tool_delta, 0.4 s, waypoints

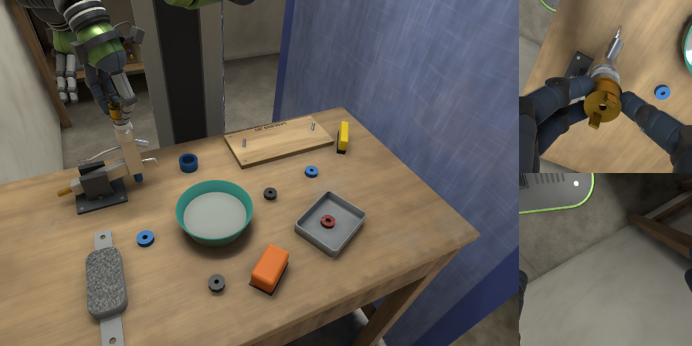R -424 457 755, 0 98 -18, 3 -18 -98, 126, tips 0 -75 146, 12 74 147, -12 74 147. L -239 359 520, 0 100 0, 77 0 -64, 19, tips 0 18 144, 12 -17 146, -12 -18 146. Camera 563, 4 70 71, 100 -6 0

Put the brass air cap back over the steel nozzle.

R500500500i500500500m500500500 L500500513500500500485t500487495i500510497m500510497
